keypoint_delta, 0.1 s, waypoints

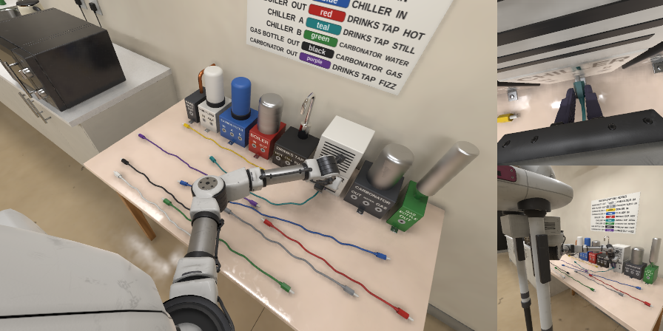R 315 765 555, 25 90 36, 83 -1 -56, 17. Base. Camera 829, 3 76 65, 100 -3 0

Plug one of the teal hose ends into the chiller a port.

R510500513515499492486499511 B500500500
